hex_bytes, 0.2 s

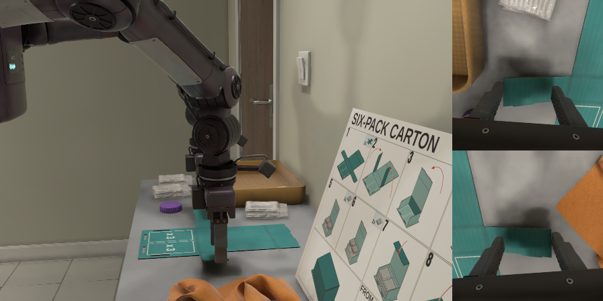R -19 331 807, -1 100 3, 12 3 -99, 64. L -52 332 1080, 1 100 -4, 12 -4 -99, 65. Base. Camera 373, 0 19 98, 100 2 0

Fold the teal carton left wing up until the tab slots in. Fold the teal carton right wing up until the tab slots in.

7FC8728C882180C8046C180478F8C37D17F07FB6A5800800800
